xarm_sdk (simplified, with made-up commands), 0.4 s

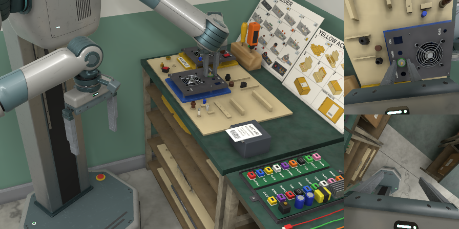R 467 -232 300, 0 0 -100, 0 -100 0, 128. L 253 637 63, 0 0 -100, -47 -88 0, 36. Base. Camera 1230 -819 1027, -52 64 -57, 77 64 1
right.set_servo_cartesian([467.3, -231.7, 299.7, -179.9, 0.1, 0.0])
right.set_gripper_position(850)
left.set_servo_cartesian([252.6, 637.4, 63.2, -179.9, 0.1, -28.0])
left.set_gripper_position(236)
base.move(0.0, 0.0, 0.0)

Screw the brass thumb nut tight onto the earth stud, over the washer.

right.set_servo_cartesian([467.3, -231.9, 299.7, -179.9, 0.1, 0.0])
left.set_servo_cartesian([252.4, 637.6, 73.9, -179.9, 0.1, -28.0])
left.set_gripper_position(271)
